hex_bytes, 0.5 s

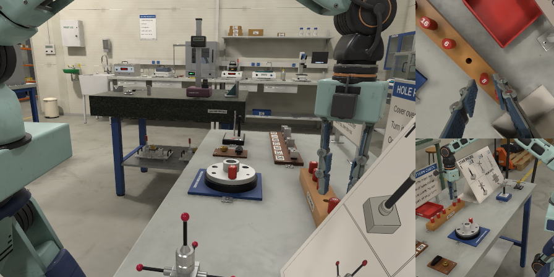R 234 210 471, 0 100 1, 79 0 -61, 33. Base. Camera 301, 0 26 96, 100 -2 0

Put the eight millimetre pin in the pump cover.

7FD7F790B7F580280EC28800800800
